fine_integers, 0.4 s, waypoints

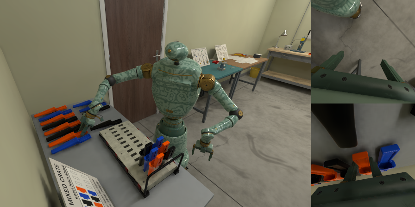R 647 -472 782, 53 -27 -81, 46 89 1, 35. L 339 327 627, 0 0 -100, 0 100 0, 110. Base. Camera 1238 289 1515, -81 -31 -49, -39 92 6
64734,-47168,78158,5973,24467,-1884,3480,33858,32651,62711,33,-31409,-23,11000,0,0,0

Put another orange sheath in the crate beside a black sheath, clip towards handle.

64745,-46379,83039,7121,24614,-1425,2491,33858,32642,62712,34,-31409,-23,11000,-2,-6,0
